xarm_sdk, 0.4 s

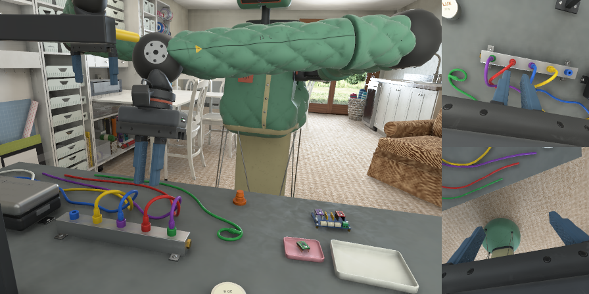R 650 -353 260, 0 0 -100, 0 -100 0, 110. L 909 -24 119, 27 3 -96, 9 -100 0, 18. Camera 1301 242 316, -91 -30 -28, -33 94 4
right.set_servo_cartesian([650.2, -353.1, 259.9, -179.9, 0.0, 0.0])
right.set_gripper_position(850)
left.set_servo_cartesian([908.5, -23.6, 119.0, -179.8, -15.7, 4.9])
left.set_gripper_position(142)

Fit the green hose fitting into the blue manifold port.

right.set_servo_cartesian([650.8, -353.0, 258.7, -179.9, 0.2, 0.1])
left.set_servo_cartesian([864.4, 51.1, 117.5, -179.6, -16.6, 49.0])
